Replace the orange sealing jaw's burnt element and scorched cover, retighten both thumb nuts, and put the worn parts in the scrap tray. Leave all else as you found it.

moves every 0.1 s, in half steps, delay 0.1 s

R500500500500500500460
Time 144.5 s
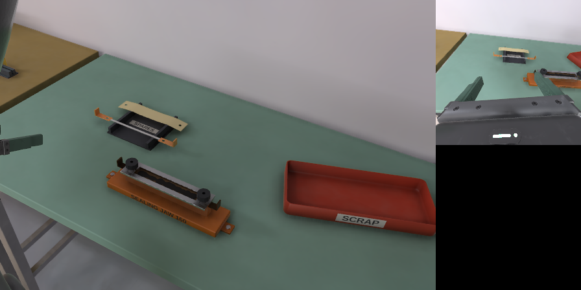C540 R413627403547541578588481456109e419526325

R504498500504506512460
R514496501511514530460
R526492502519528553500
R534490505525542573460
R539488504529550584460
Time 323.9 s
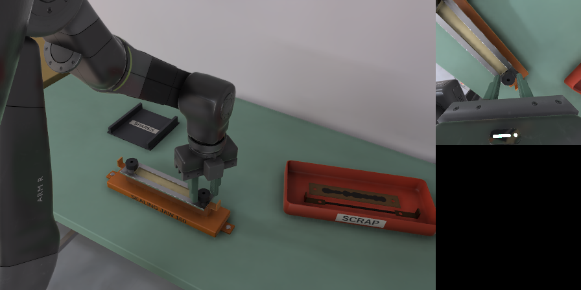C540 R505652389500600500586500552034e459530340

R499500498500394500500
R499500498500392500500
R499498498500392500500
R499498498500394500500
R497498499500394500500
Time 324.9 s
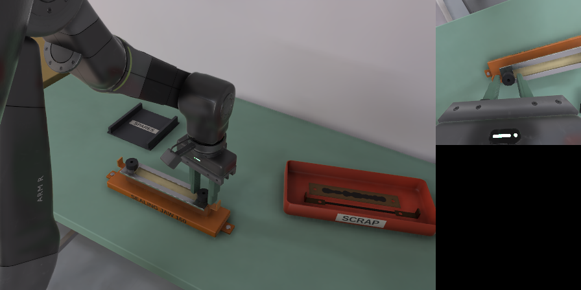C540 R505652389500600500416500555034e459530340

R500498500500392500500
R500500500500392500500
R497500499500394500500
R497500499502394499500
R497498499502392499500
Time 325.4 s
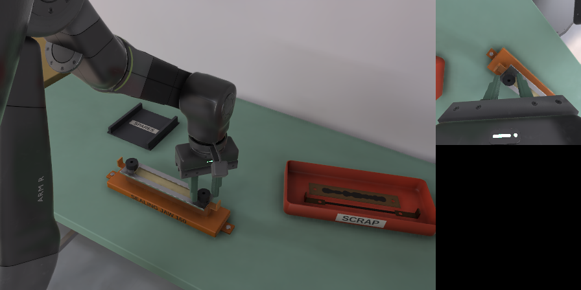C540 R505652389500600500409500458034e459530340

R499498498500392500500
R499498498500394500500
R499500498500394500500
R499500498500392500500
R498500501500392500500
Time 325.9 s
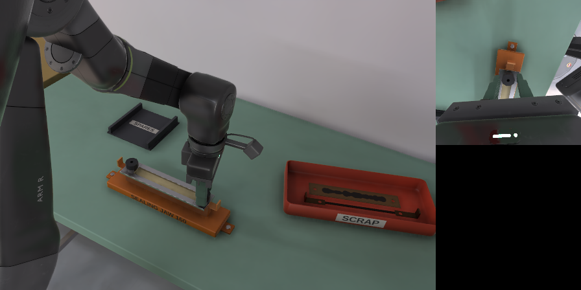C540 R505652389500600500487500401034e459530340

R498498501502394499500
R499498498502418499500
R499498498500460500500
hold
hold
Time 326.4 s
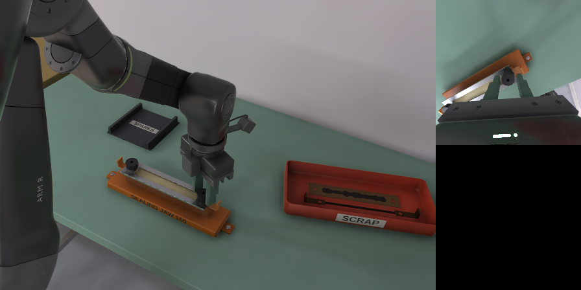C540 R505652389500600500560500420034e459530340

R499500498500500500481
hold
hold
hold
hold
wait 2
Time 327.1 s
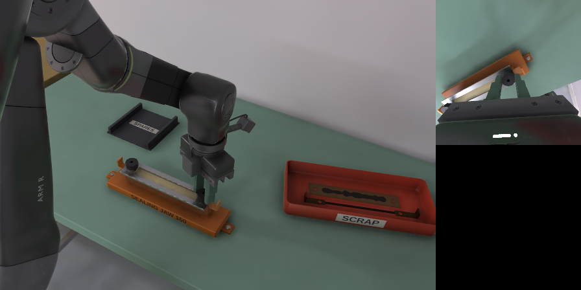C540 R505652389499600500561500421026e459530340

hold
R499500498500524500500
R499500498500568500500
R499502498500598500500
R499502498500606500500
R499502498500606500500
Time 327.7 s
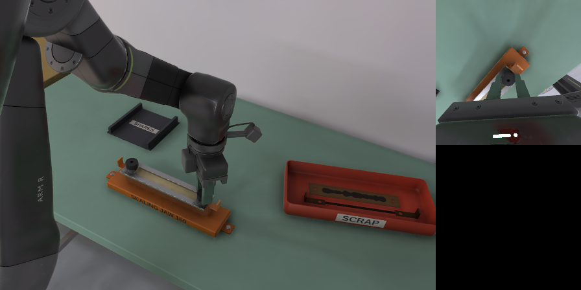C540 R505652389500600500522500402026e459530340

R499502498500606500500
R499502498500608500500
R499502498500608500500
R499502498498608501500
R499502498498608501500
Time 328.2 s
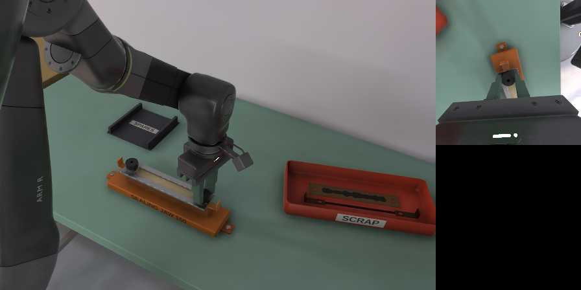C540 R505652389500600501437500423026e459530340

R500502500498608501500
R500502500500608500500
R500502500500608500500
R500502500500606500500
R500502500500606500500
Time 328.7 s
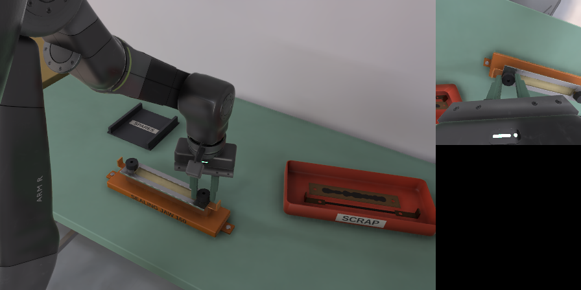C540 R505652389500600500401500512026e459530340

R500502500500608500500
R500502500500608500500
R500502500500608500500
R502502499500610500500
R502502499500610500500
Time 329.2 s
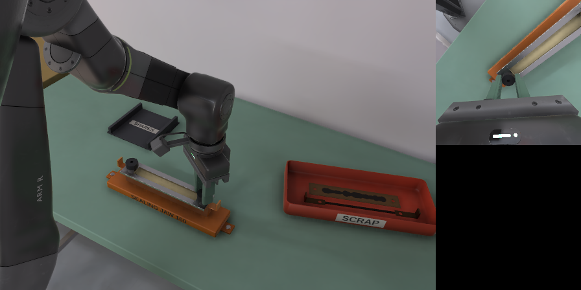C540 R505652389500600500466500594026e459530340

R502502499500608500500
R502502499500608500500
R501502497500608500500
R497502499500608500500
R498502501500610500500
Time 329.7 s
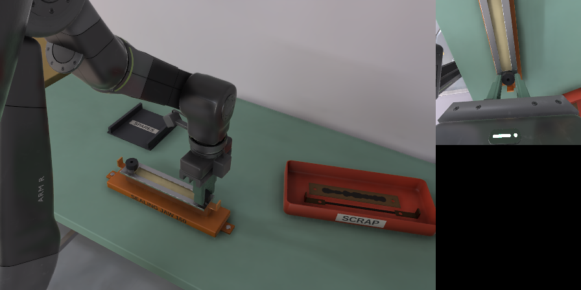C540 R505652389500600500554500584026e459530340

R498502501500612500500
R500502500500610500500
R500500500499610498500
R500500500499588498500
R500500500502544499500
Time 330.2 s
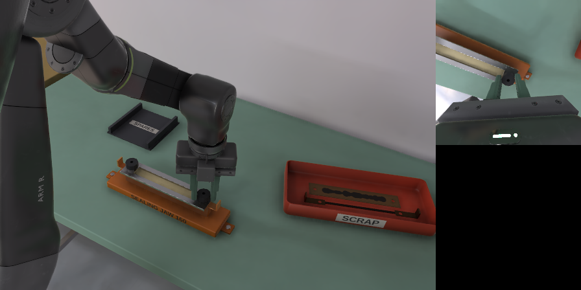C540 R505653389500600500600500490027e459530341

hold
hold
R499500498500502500510
R499500498500502500509
hold
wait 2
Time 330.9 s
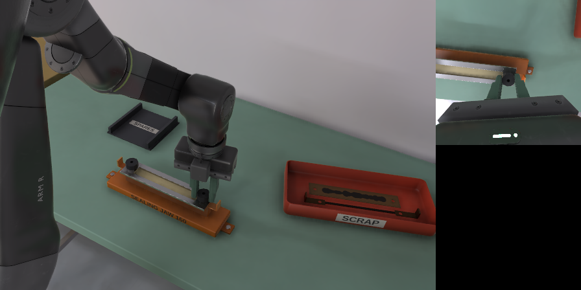C540 R505653389500600500596500472029e459530340

hold
R499496498
R500484500
R497470499
R495450496504494498500
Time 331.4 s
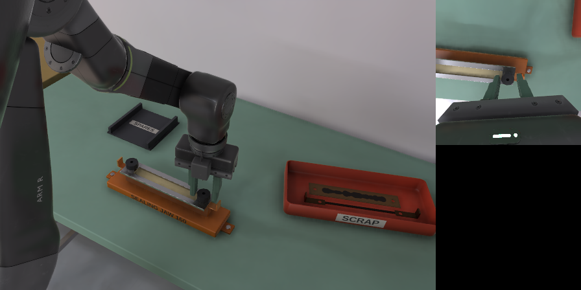C540 R505651389500600500596500471034e459530340

R496436493509486495500
R493432486515474490500
R490434481521462484500
R488438477525456480500
R489446479525456478500
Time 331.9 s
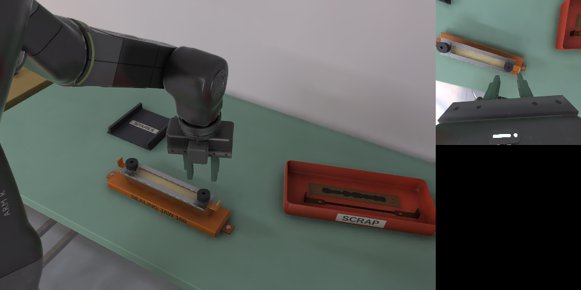C540 R503634386507599515600494494034e449524323

R491456482519462481500
R493468486514472484500
R496482493509486491500
hold
hold
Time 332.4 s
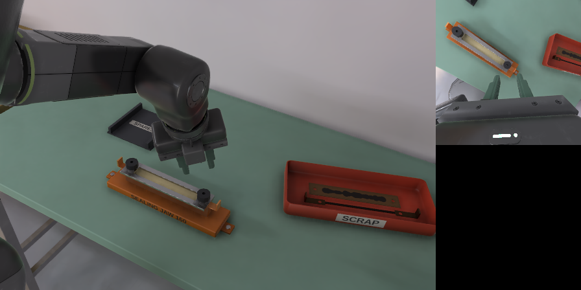C540 R502625382515594532596479517034e439522305

hold
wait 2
R498500501
R496502502
hold
hold
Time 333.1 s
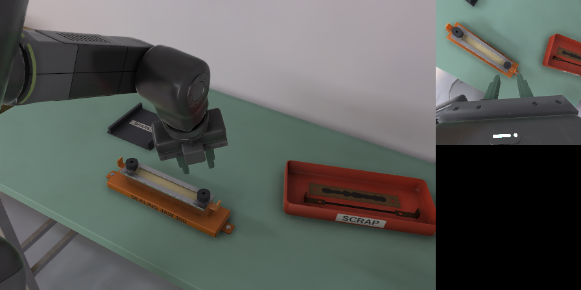C540 R501625382514594531596479517034e439522306

hold
hold
hold
hold
hold
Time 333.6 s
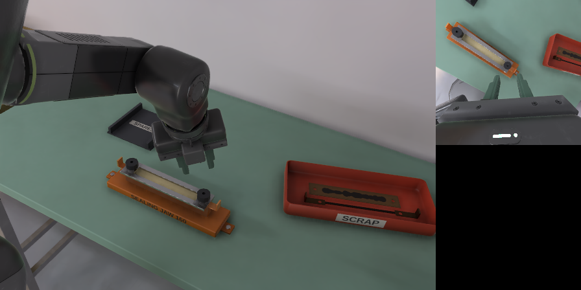C540 R501625382514594531596479517034e439522306

hold
hold
hold
hold
hold
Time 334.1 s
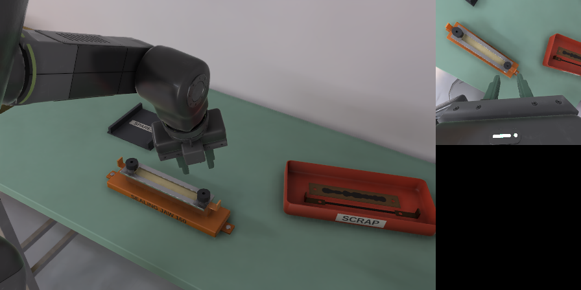C540 R501625382514594531596479517034e439522306

done
